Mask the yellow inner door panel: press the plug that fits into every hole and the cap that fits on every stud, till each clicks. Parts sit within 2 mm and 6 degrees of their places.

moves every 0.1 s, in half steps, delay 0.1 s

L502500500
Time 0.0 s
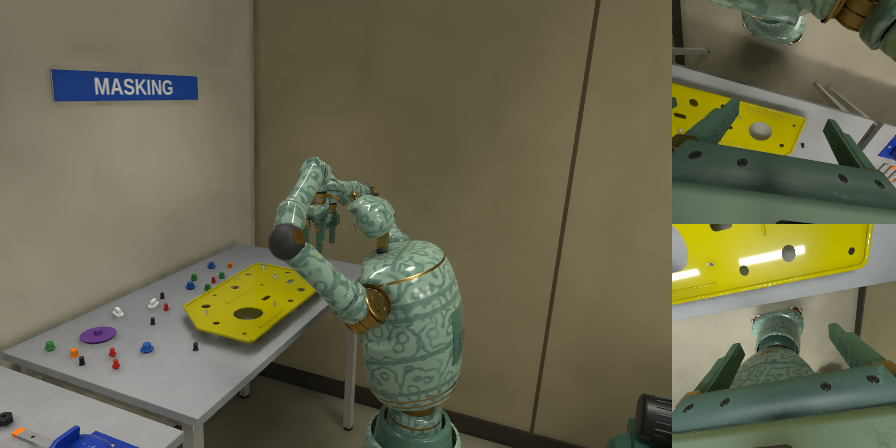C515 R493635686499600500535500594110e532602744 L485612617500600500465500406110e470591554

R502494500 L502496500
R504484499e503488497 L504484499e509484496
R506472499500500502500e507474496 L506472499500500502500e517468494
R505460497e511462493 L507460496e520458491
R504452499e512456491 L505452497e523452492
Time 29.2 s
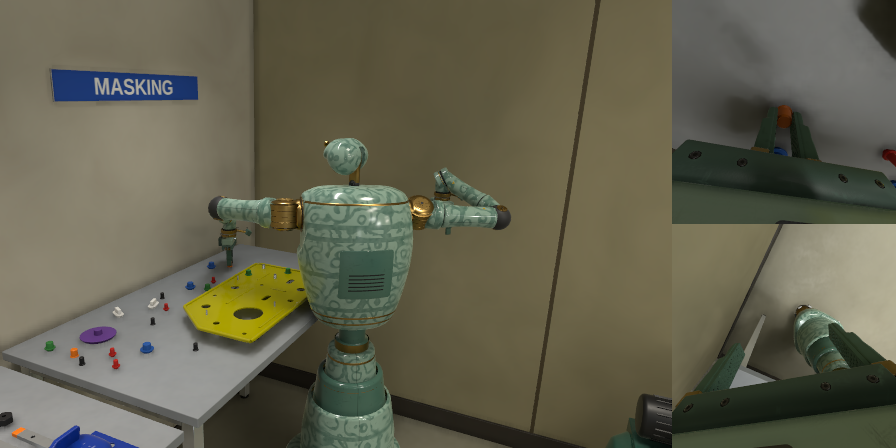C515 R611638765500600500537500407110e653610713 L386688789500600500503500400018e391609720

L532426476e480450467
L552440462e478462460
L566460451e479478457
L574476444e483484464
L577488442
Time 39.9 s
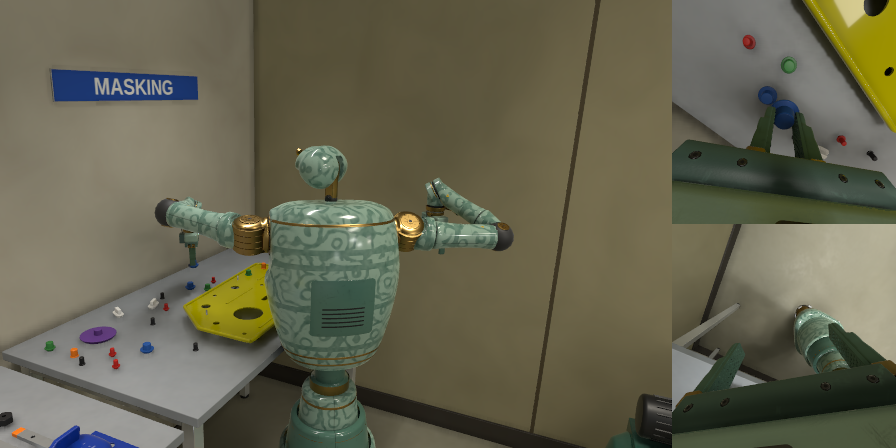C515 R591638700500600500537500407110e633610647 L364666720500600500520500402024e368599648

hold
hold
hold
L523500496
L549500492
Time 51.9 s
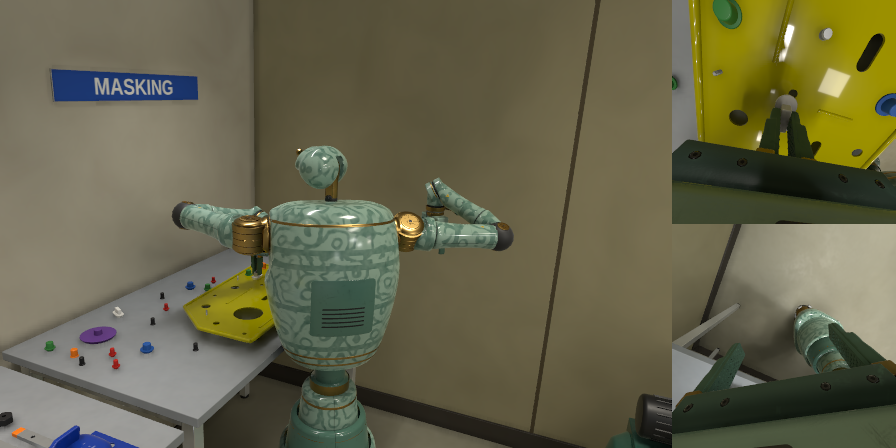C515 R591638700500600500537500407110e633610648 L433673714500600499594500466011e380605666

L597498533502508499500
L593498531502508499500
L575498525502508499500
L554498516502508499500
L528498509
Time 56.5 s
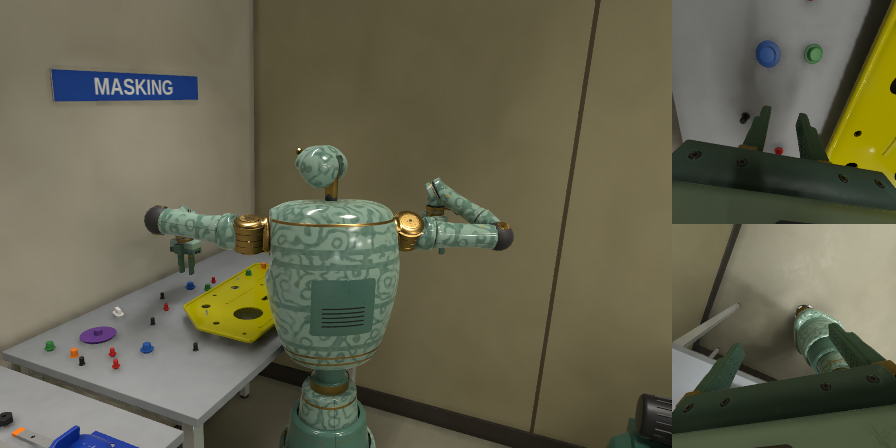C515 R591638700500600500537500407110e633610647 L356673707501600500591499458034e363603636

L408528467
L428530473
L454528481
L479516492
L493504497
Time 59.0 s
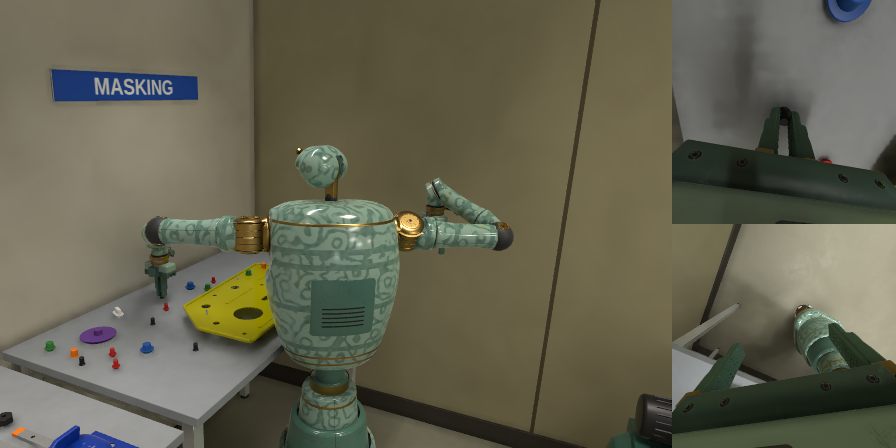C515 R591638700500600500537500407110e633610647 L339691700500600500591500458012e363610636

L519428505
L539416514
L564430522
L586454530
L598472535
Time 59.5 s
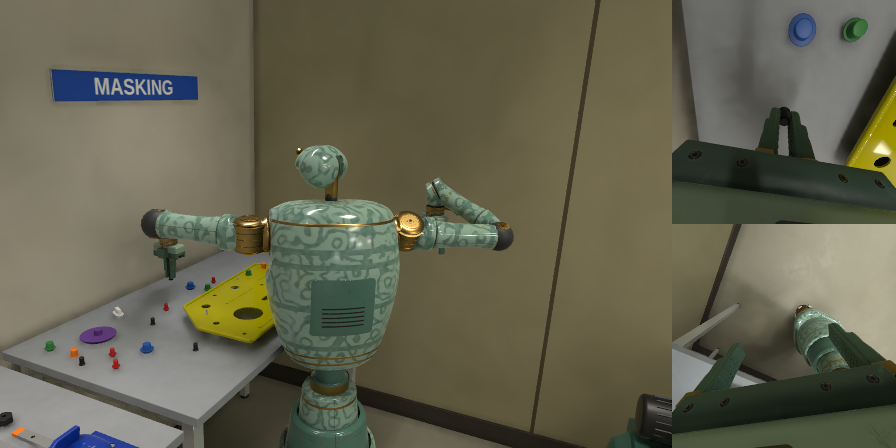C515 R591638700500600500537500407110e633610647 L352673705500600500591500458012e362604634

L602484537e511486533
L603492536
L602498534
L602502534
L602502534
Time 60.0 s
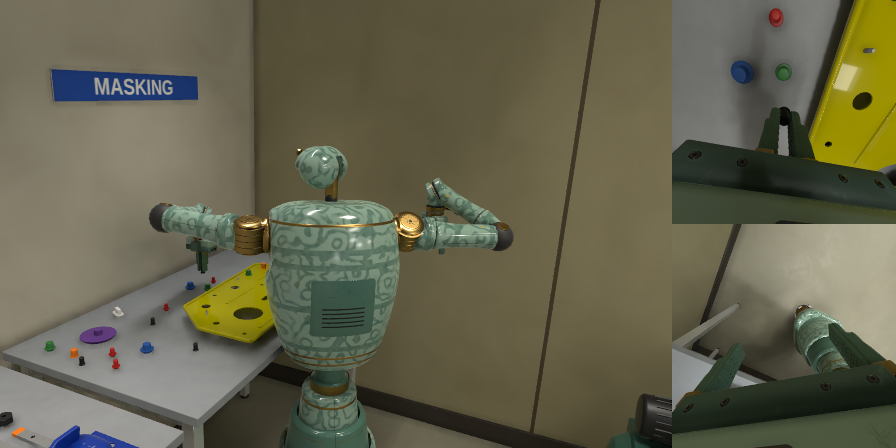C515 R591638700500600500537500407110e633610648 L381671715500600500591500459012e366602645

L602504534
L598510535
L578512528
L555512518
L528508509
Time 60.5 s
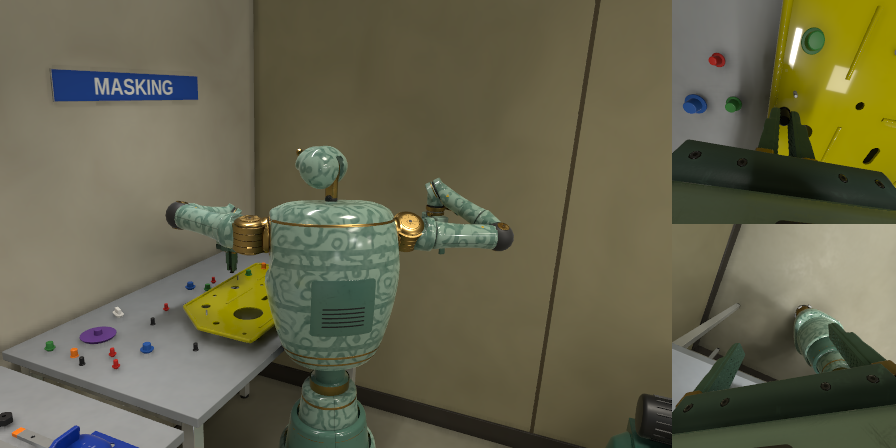C515 R591638700500600500537500407110e633610648 L404674724499600500591500459012e374604659

hold
hold
hold
hold
L501502502
L503506505
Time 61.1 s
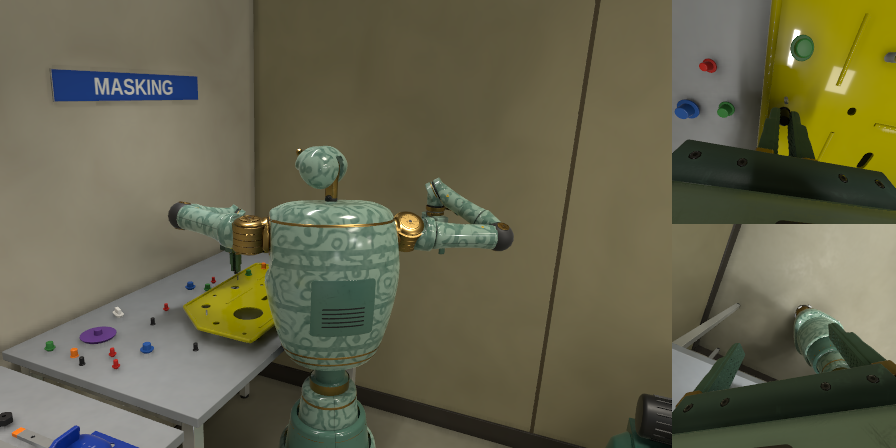C515 R591638700500600500537500407110e633610648 L405674724500600500591500458012e375604659

L503508505
L503508505
L503506505
L502506503
L501508502
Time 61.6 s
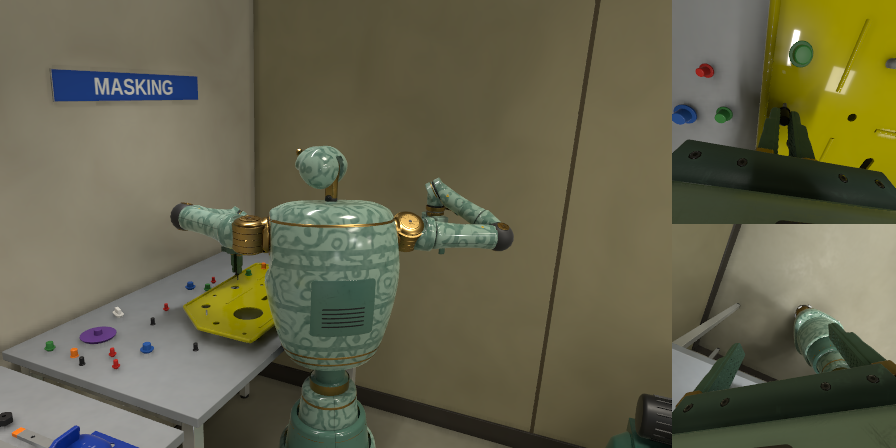C515 R591638700500600500537500407110e633610648 L406677726500600500591500458012e376605661

L500510500
L502510499
L502510499
L499510498
L499510498
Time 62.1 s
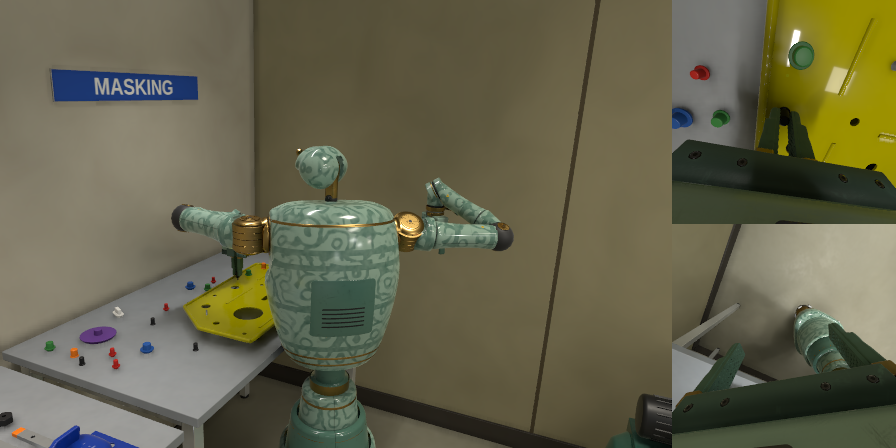C515 R591638700500600500537500407110e633610648 L406679726500600500591500458012e376607661

L499510498
L499510498
L499510498
L499510498
L499510498
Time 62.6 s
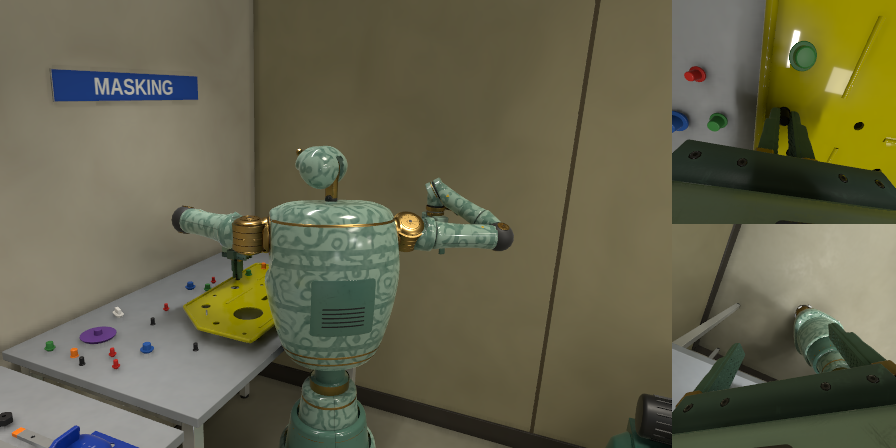C515 R591638700500600500537500407110e633610648 L406682726500600501591500458012e377608662

L499514498
L499514498
hold
hold
L499506498497500499527
L499500498
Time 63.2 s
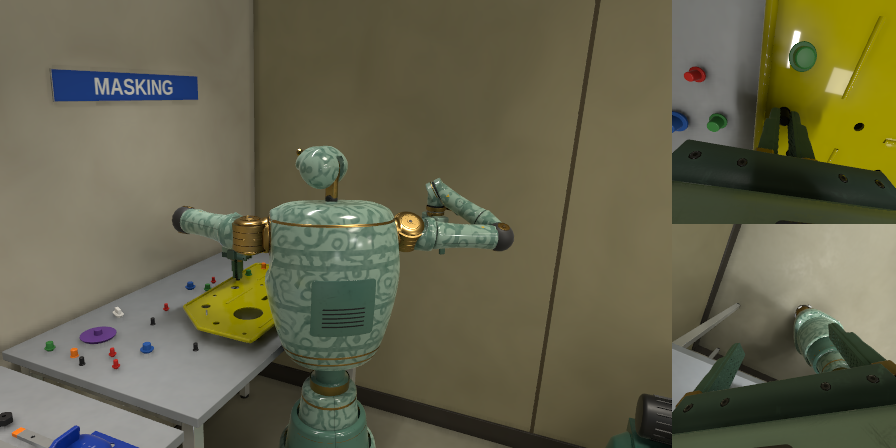C515 R591638699500600500537500407110e633610648 L406682726500600500591500459027e377608662

L499494498500500500500
L499490498
L496478498
L483464499
L447466497
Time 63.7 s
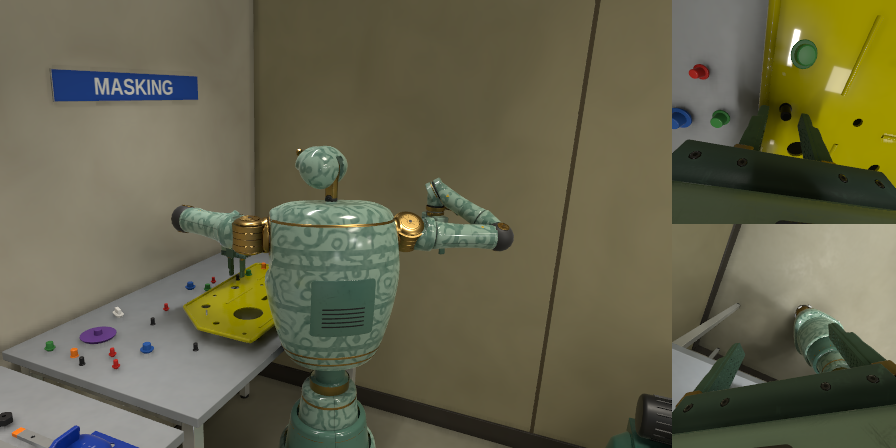C515 R591638700500600500537500407110e633610648 L404678726500600500591500459039e376606661

L412482492
L396498490
L398510489
L423522492
L449526496
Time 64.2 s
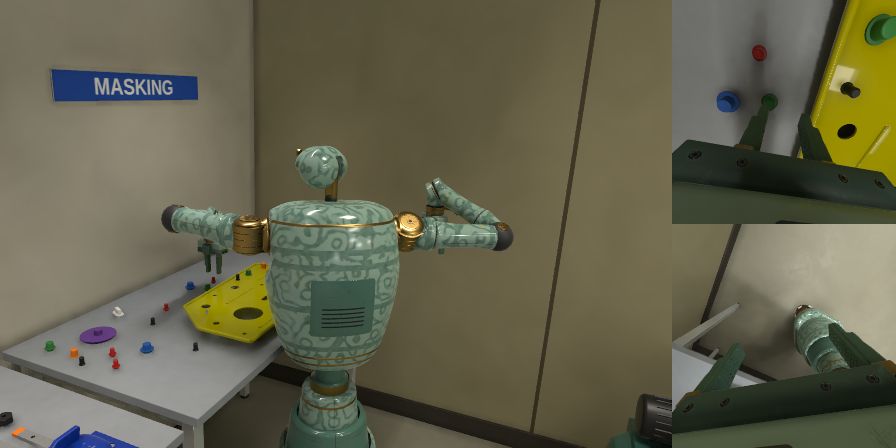C515 R591637700500600500537500407110e633610648 L379678723500600500591499459039e371606653

L476516498
hold
hold
hold
hold
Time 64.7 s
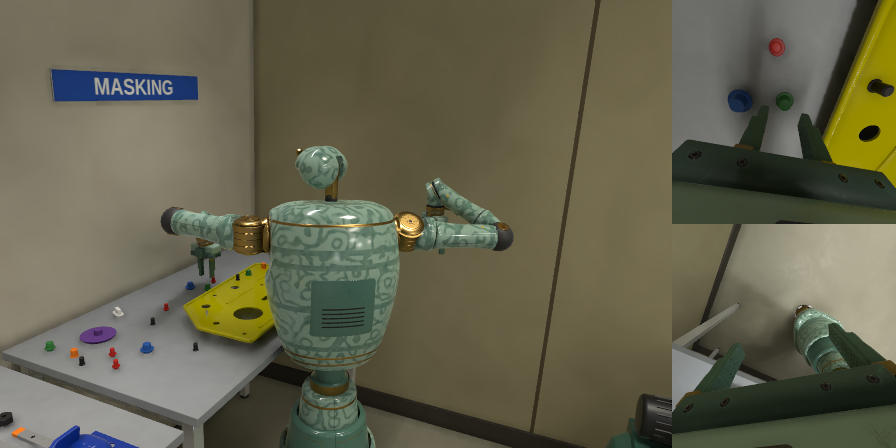C515 R591638700500600500537500407110e633610648 L376680723500600500591500459039e370607653

hold
L500514500
L502530499
L502534499
L502532499
L502528499
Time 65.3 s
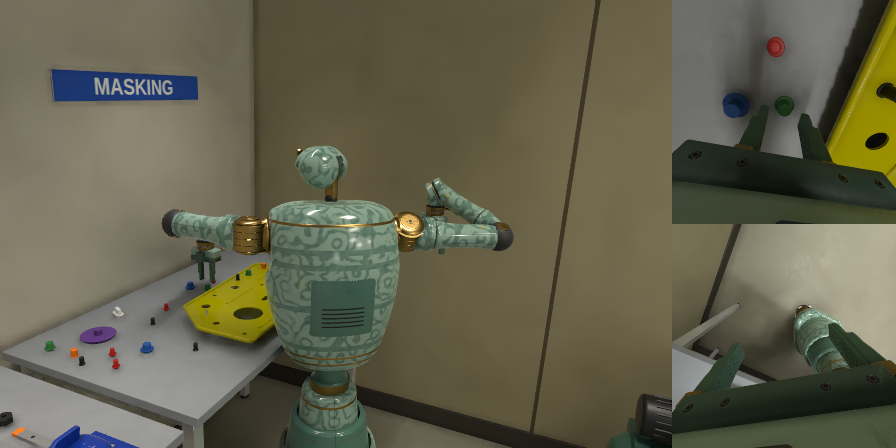C515 R591638700500600500537500407110e633610648 L376686723500600500591500459039e371610654

L500524500
L500516500
L499510498
L500504500
hold
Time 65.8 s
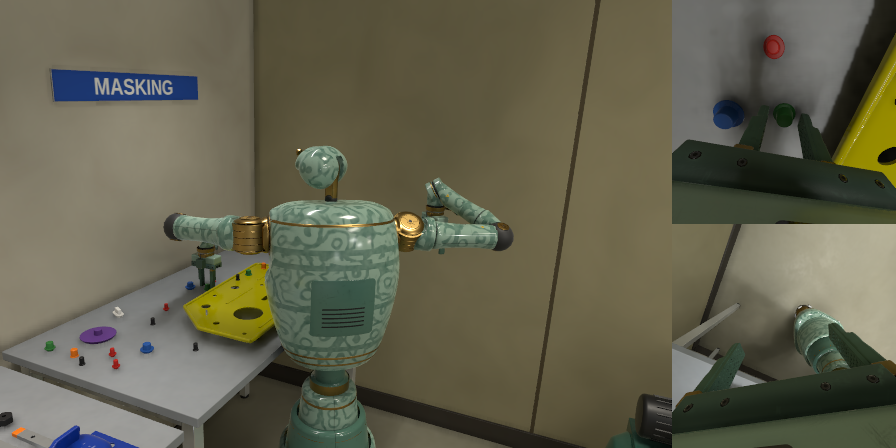C515 R591638700500600500537500407110e633610648 L376691723500600500591500458039e372613655

hold
L499498498500500500461
hold
hold
hold
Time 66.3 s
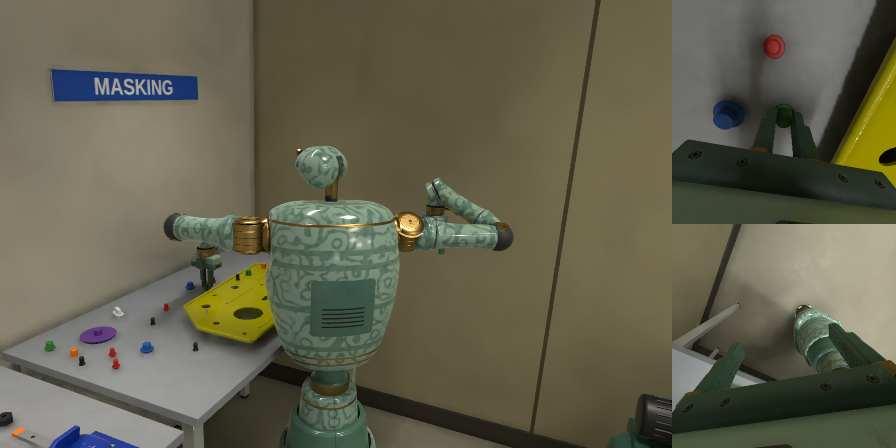C515 R591638700500600500537500407110e633610648 L376691723500600500591500458019e372613655

L500496500
L500476500
L505452497
L525434487
L547428477
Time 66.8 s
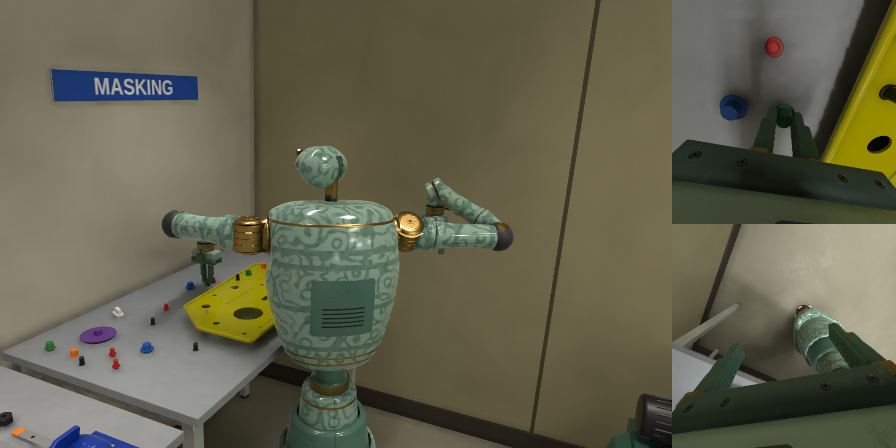C515 R591638700500600500537500407110e633610648 L379682722500600500591500459019e370608652

L569444463e487466478
L586466453
L593482449
L596490450
L597494449
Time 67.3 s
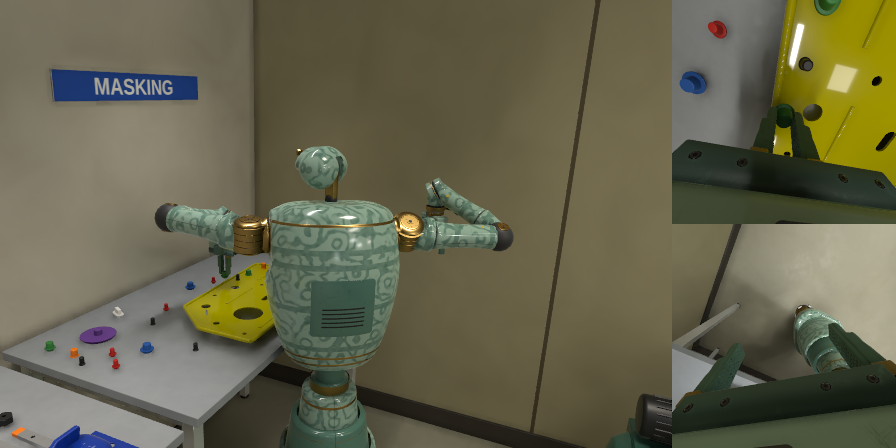C515 R591638700500600500537500407110e633610648 L401673711499600500591501459019e368603648

L597496449
L596498450
L596498450
L597498449
L597498449
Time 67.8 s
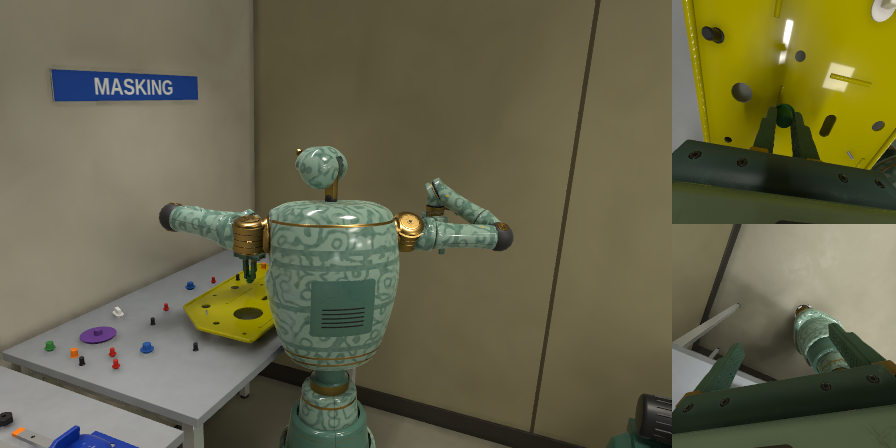C515 R591638700500600500537500407110e633610648 L428673697499600500591501459019e371604654

L597498449
L597498449
L596498450
L594498451
L577498461
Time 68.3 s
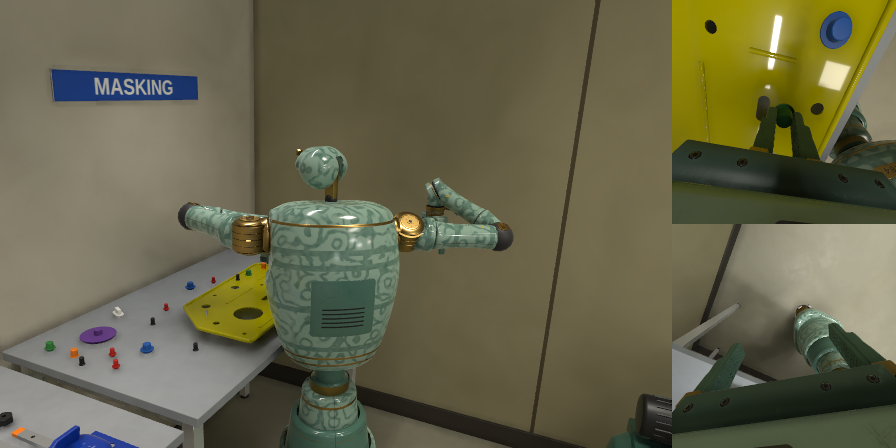C515 R591638700500600500537500407110e633610648 L454672683499600500591501459019e384607670

L555498472e542506535
L527500484e522500517
L508500493
hold
hold
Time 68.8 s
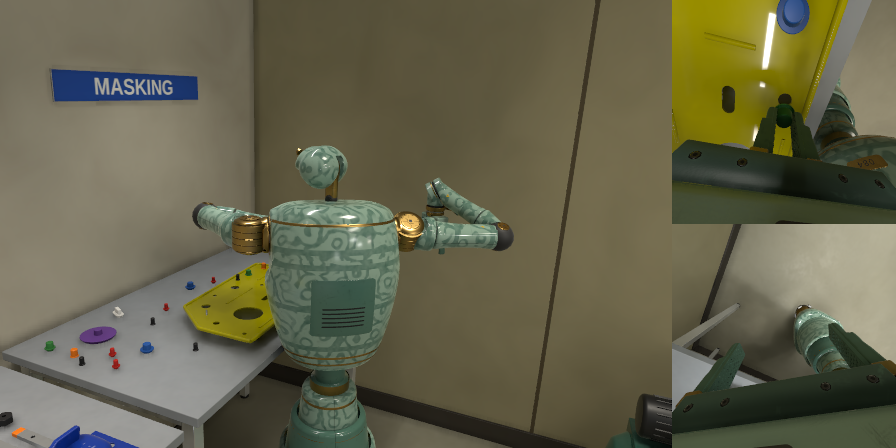C515 R591638700500600500537500407110e633610648 L462672679500600500591500459019e390607675

L501528502
L504552502
L503544501
L500526500
L500518500
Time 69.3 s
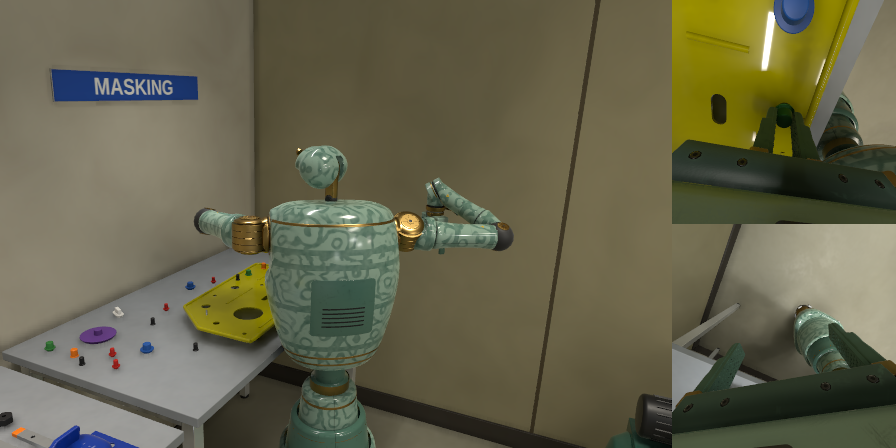C515 R591638700500600500537500407110e633610648 L462681680500600500591500458019e391613675

L502514499
L500512500
L500508500
hold
L498508501
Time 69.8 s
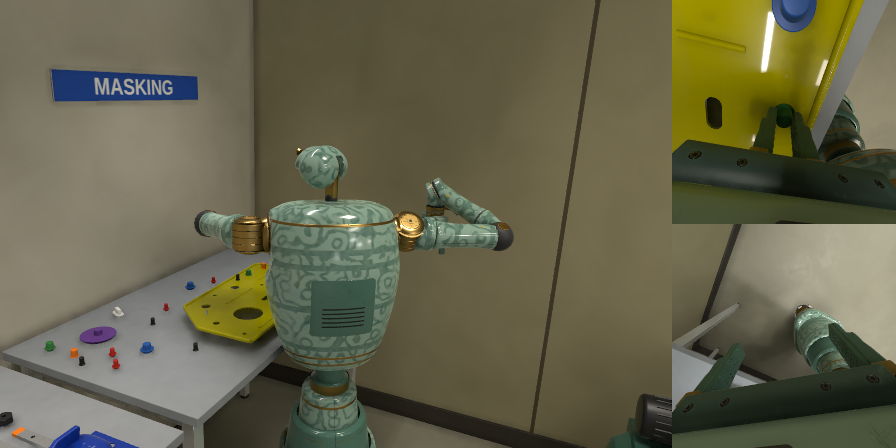C515 R591638699500600500537500407110e633610648 L462683680500600500591500458019e391614675

hold
hold
L498502501500500500519
L498500501
L500498500
L501492497
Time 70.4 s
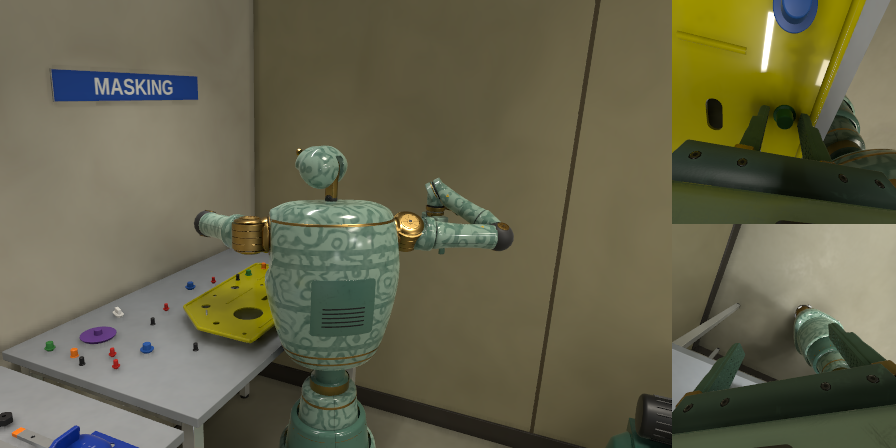C515 R591638700500600500537500407110e633610648 L462683680500600500591500458038e391614675

L497474499
L488456503
L455454506
L420464511
L401478510
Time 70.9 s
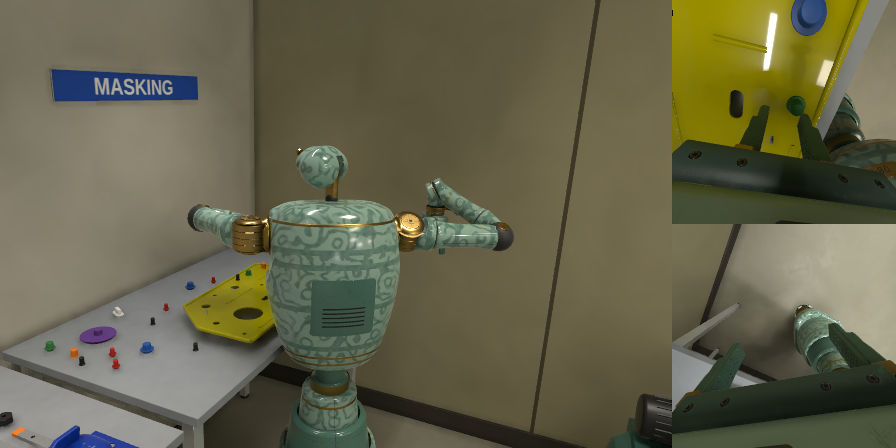C515 R591638700500600500537500407110e633610648 L453674682500600500591500459038e382607668

L396488506
L396496502
L396498497501500502500
L394500491
L394500487
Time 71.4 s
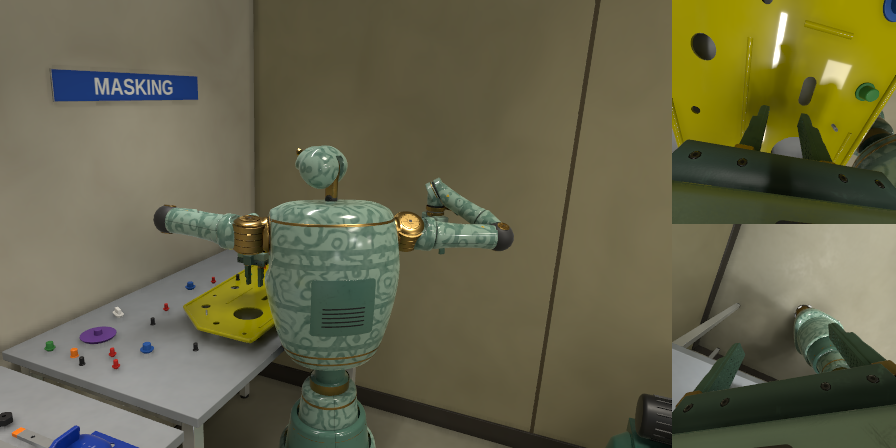C515 R591638700500600500537500407110e633610647 L424672682501600500591499459038e364604641

L395500484
L395500481
L396500474
L397502468
L398502466
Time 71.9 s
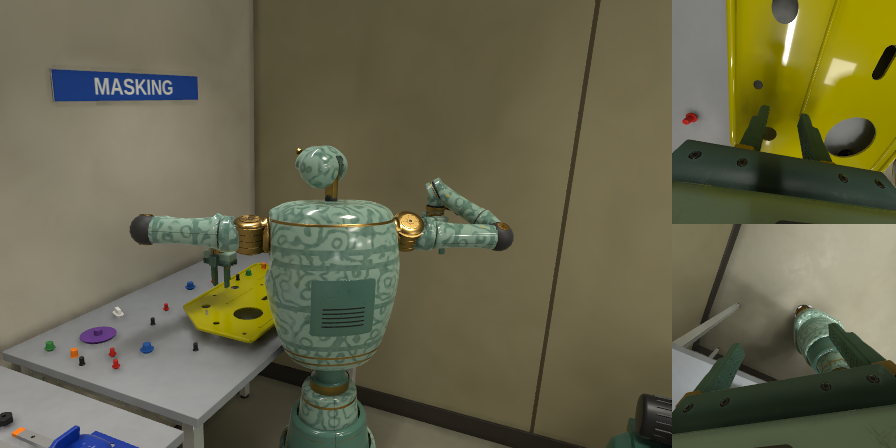C515 R591638700500600500537500407110e633610647 L395672675501600500591499459038e359605612

L398500463499500503500
L403500458
L404500453e516514425
L405500447499500503500e520514428
L407500446e520514437
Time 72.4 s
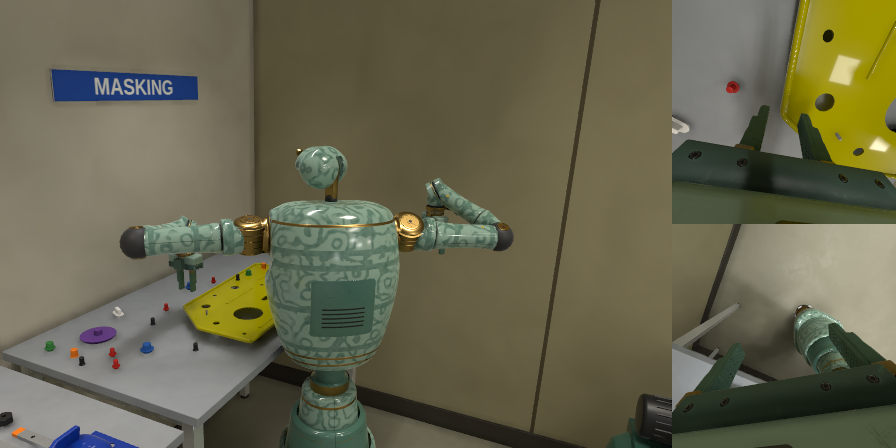C515 R591638700500600500537500407110e633610648 L369672663501600500591499458038e362608590

L409498442
L412500439
L416500434
L417498431e522502454
L419498427e520504463
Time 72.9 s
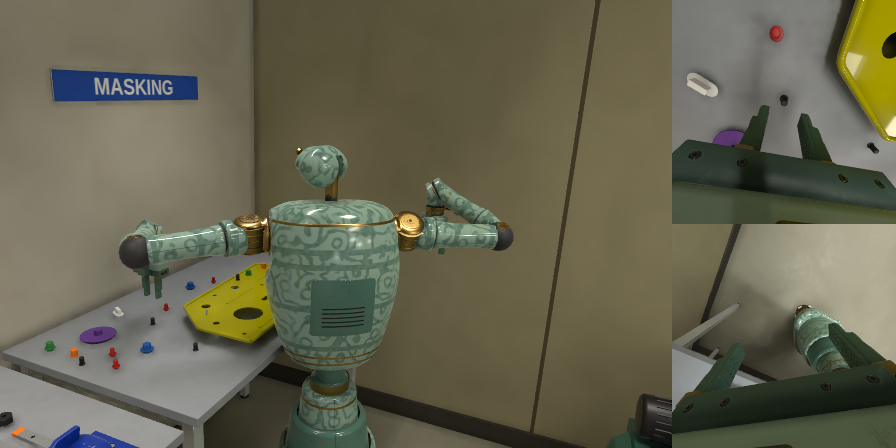C515 R591638700500600500537500407110e633610647 L345672646501600501591499458038e368610576

L424500424e518500468
L428500419e518494468
L432498417e515494475
L435498415499500503500e514496477
L439500413e512494481
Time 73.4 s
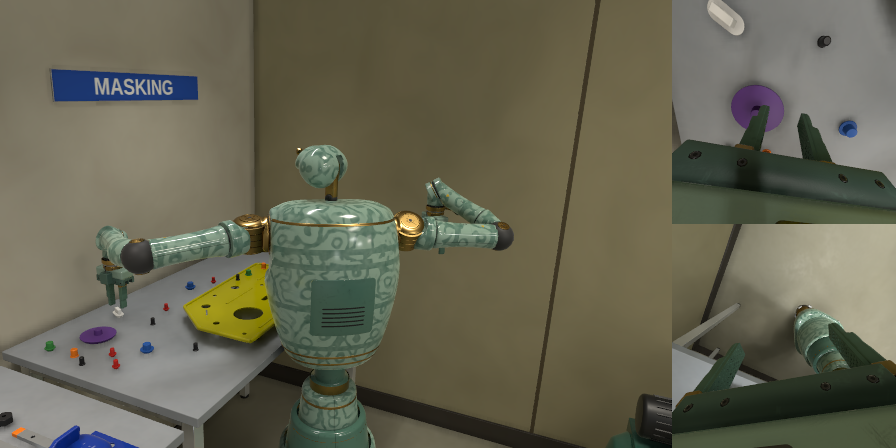C515 R591638699500600500537500407110e633610647 L326672623501600501591500458038e373609568

L442502411e511498484
L447506411
L452516408
L458526411
L468532428
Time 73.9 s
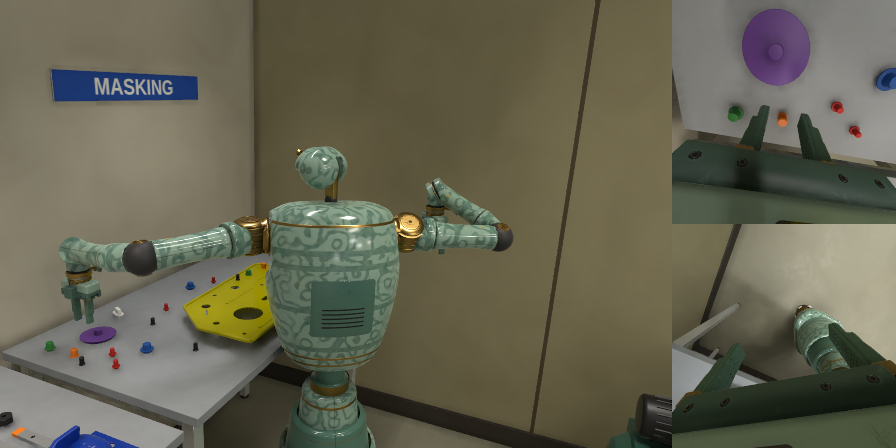C515 R591637700500600500537500407110e633610648 L312676598500600501591500458038e376609565

L480530451e500516500
L490518476
hold
hold
hold
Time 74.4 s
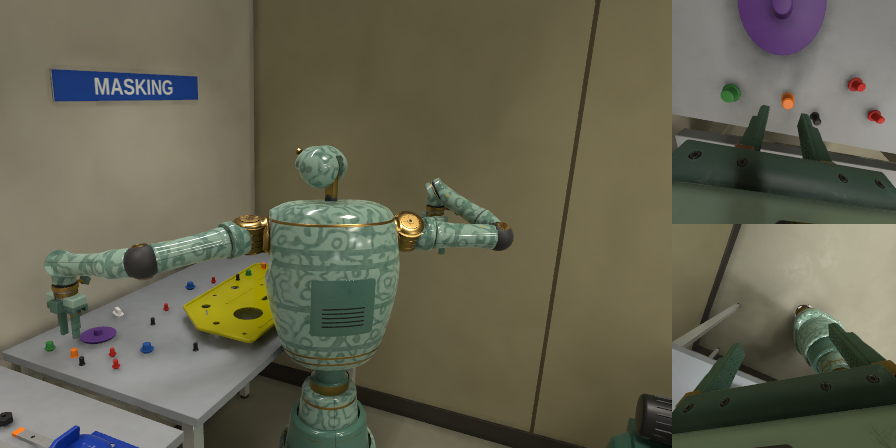C515 R591638700500600500537500407110e633610647 L309680592500600500591500458038e376611565

L504518500
L509536499
L507540500
L504538500
L502532499
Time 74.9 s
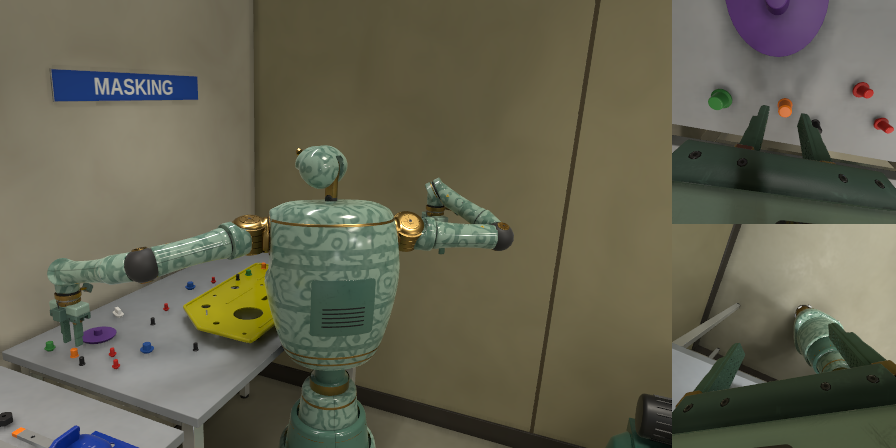C515 R591638700500600500537500407110e633610647 L310689592500600500591500458038e376614565

L500524500
L500516500e499512503
L500510500e501512502
L500504500
hold
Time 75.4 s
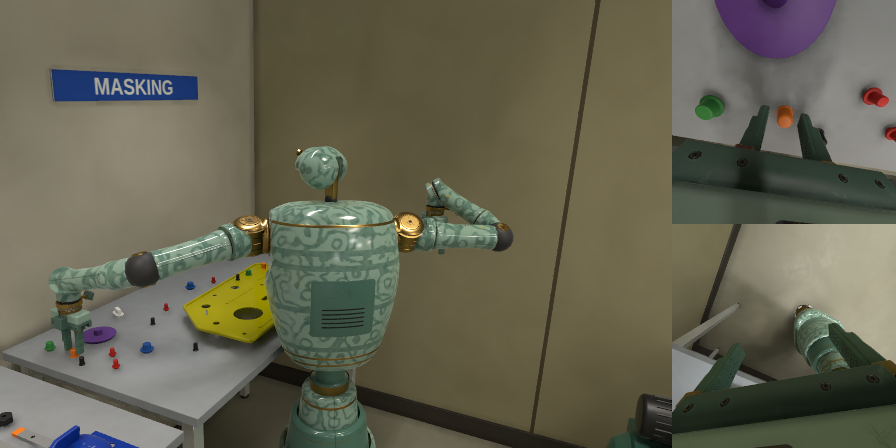C515 R591637700500600500537500407110e633610648 L310693592500600500591500458038e376617566

L502500499
L500500500500500500462
L500500500
hold
hold
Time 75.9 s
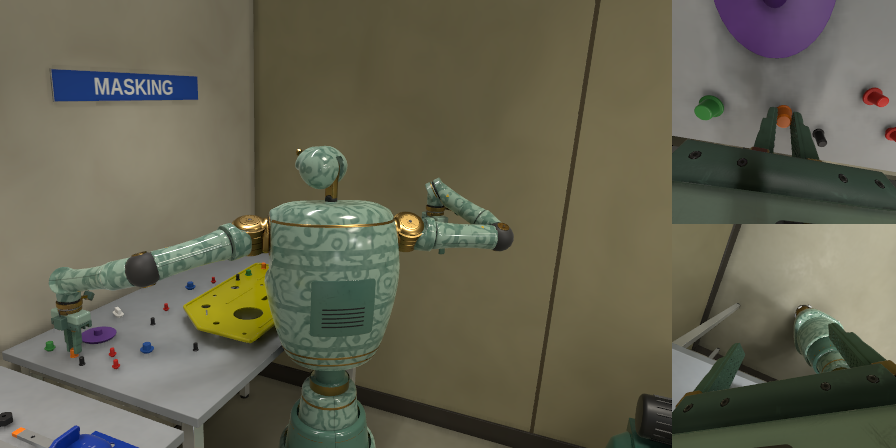C515 R591638700500600500537500407110e633610648 L311693592500600500591500458018e376617566

L500496500
L500474500
L501446502
L511424514e507468484
Re498498501 L522414533e510466485
L538428556e507468489
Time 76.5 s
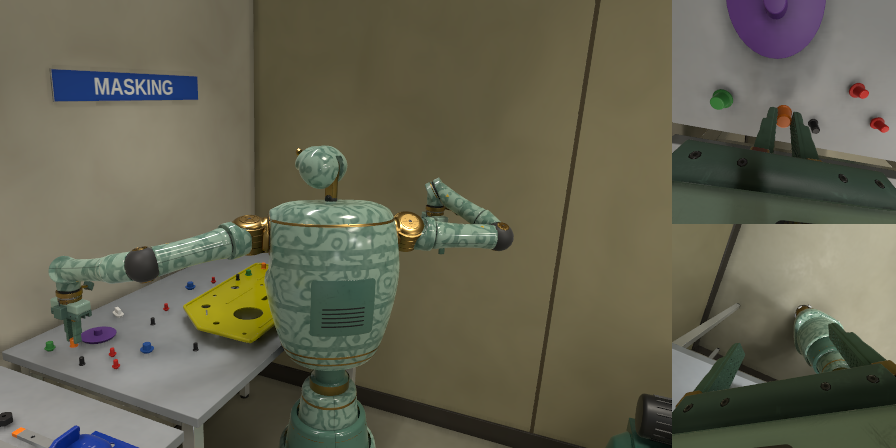C515 R591637700500600500537500407110e633609647 L312680594499600501591501458018e377610562

L552450579e502482496
L558470589e498490501
L562486588e492500510
L565494589e489504513
L566500591e485508521
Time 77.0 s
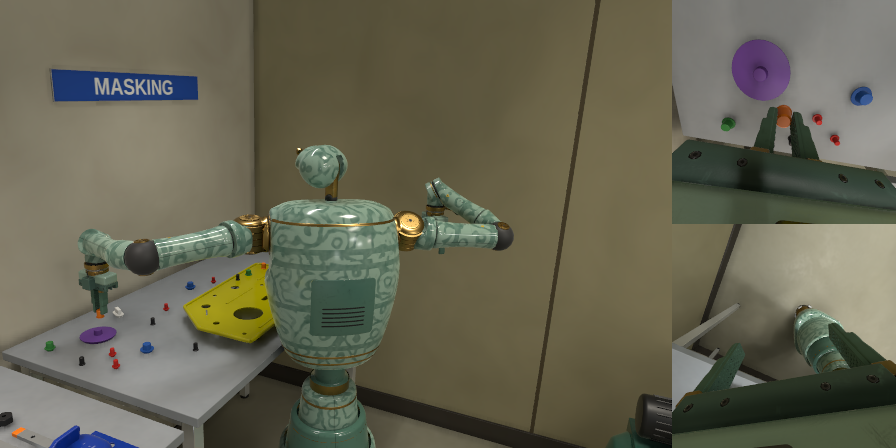C515 R591638699500600500537500407110e633610648 L327670615499600500591500458018e377607563

L568500590e480506526
L569500587e477510532
L569500587e475508536
L570502586e470506548
L572502585e469502554
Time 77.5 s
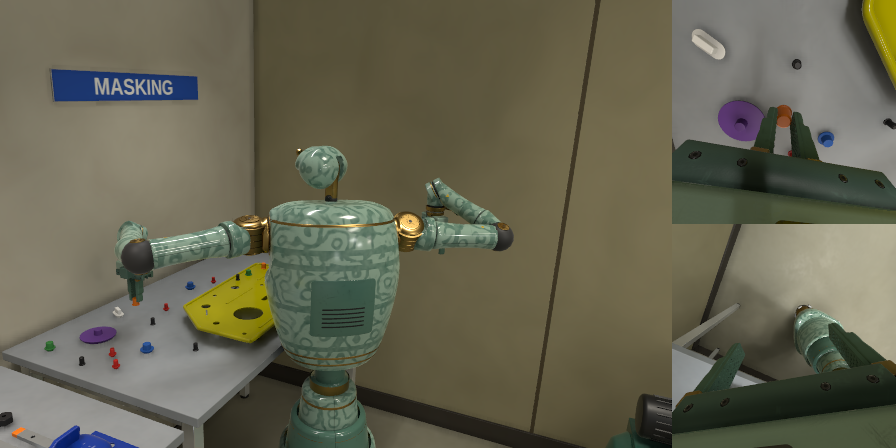C515 R591637700500600500537500407110e633610648 L345670640499600500591501458018e370609573

L572502585e469500561
L573500582e468496568
L573500582e474494576
L574500581
L576498580
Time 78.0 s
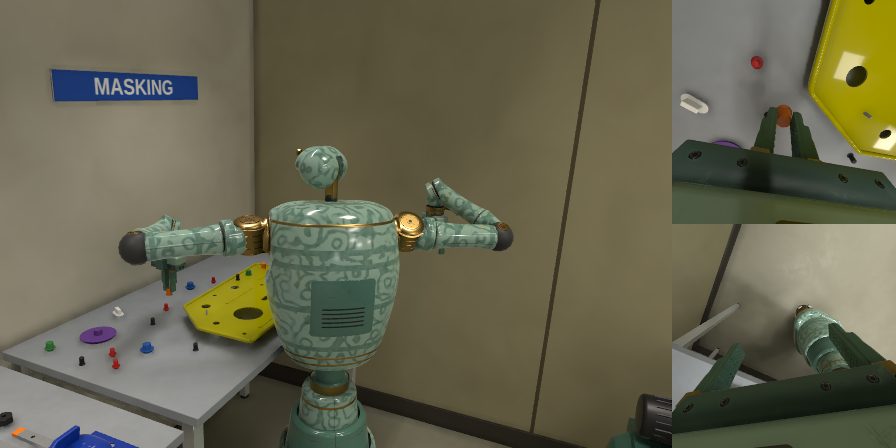C515 R591637700500600500537500407110e633610648 L365670663499600500591501459018e362608593

L578500579501500497500
L578500579
L579500577
L579500577
L579500574e512488602
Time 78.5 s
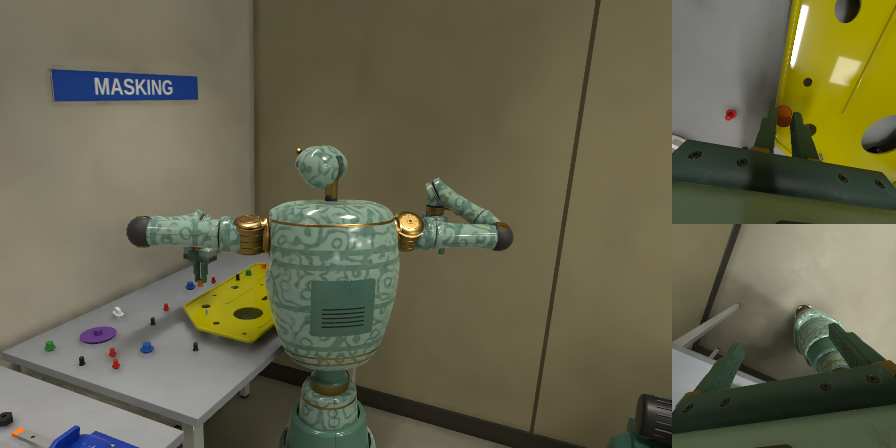C515 R591638700500600500537500407110e633610648 L386670685499600499591500459018e360604621

L580500575e521486604
L582500574
L582500574
L583498572
L582498570
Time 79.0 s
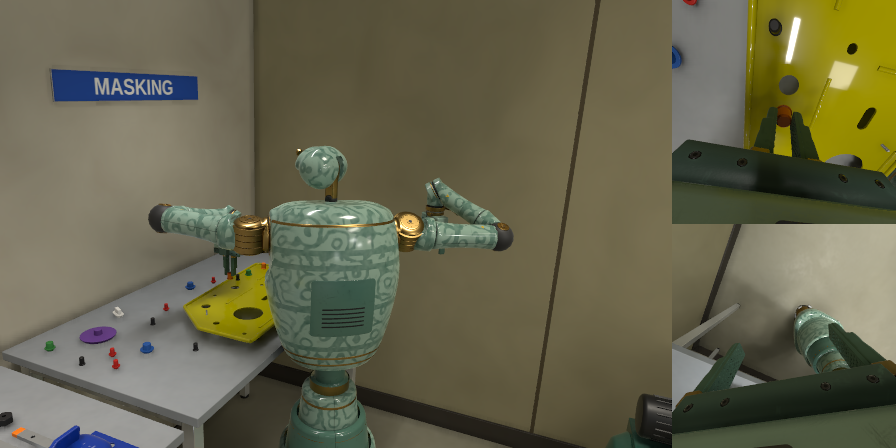C515 R591638700500600500537500407110e633610648 L409670705499600499591500459018e369602650

L583502569501500497500
L586504570
L586508570
L583512564
L569516552
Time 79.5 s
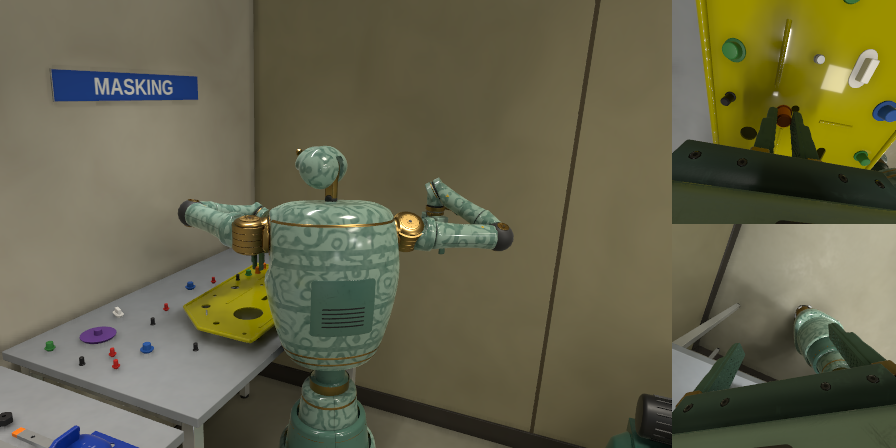C515 R591638700500600500537500407110e633610648 L432671724500600499591500459018e387604672

L549516538
L526510520
L508504505
hold
hold
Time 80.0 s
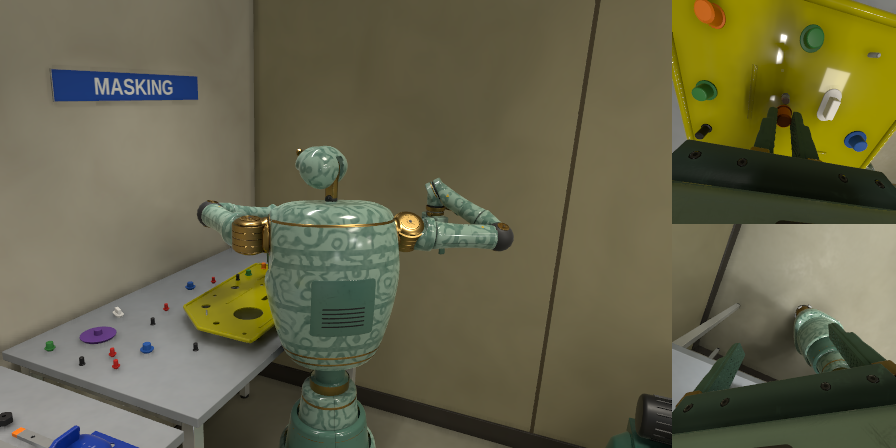C515 R591638700500600500537500407110e633610648 L441674731500600500591500459018e393606677

L499500503
L500500504
L503502505
L504502507
L503502510
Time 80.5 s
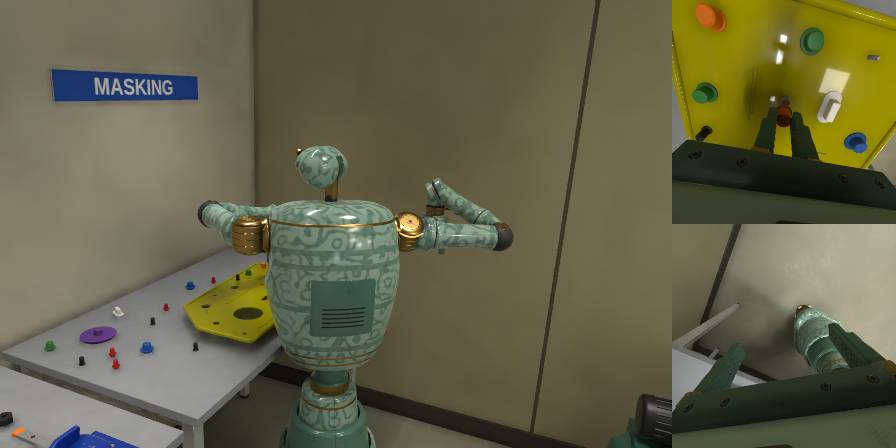C515 R591638700500600500537500407110e633610648 L441675732500600500591500459018e395607678

L503502510
L504502507
L503504505
L502506503
L500508500
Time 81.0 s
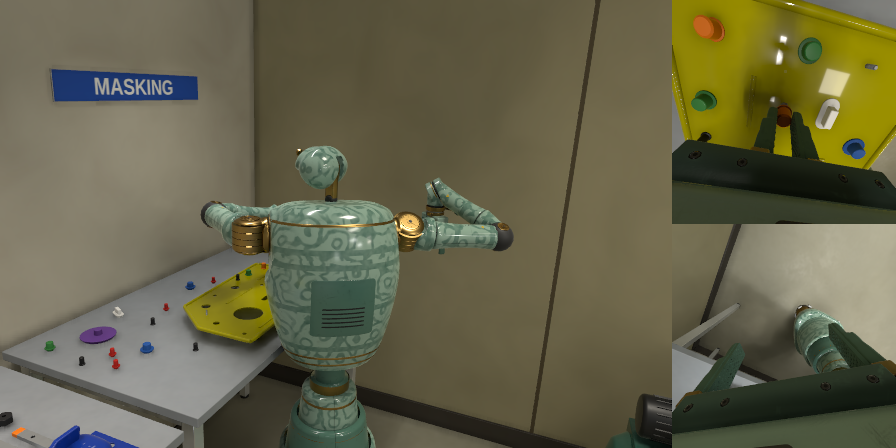C515 R591638700500600500537500407110e633610648 L442676734500600500591500459018e396607679

L500508500
L499508498
L500512500
L500512500
L498510501
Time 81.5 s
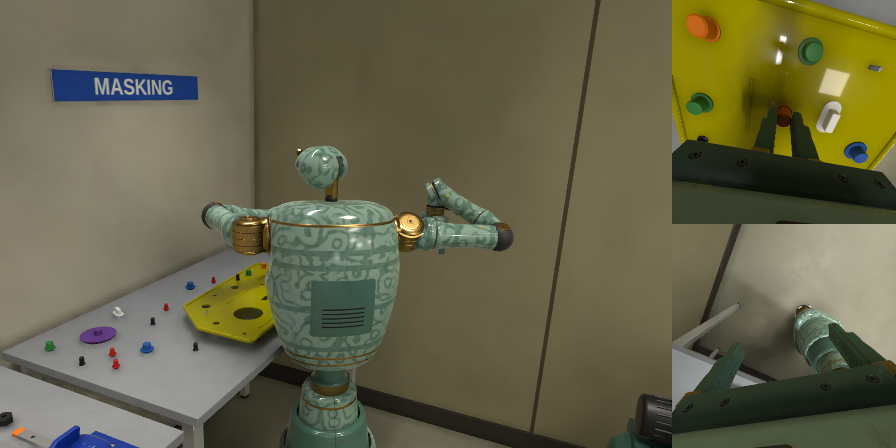C515 R591638700500600500537500407110e633610648 L442678734500600500591500459018e397609679

L498508501
L500510500
L500510500
L498510501
L498510501
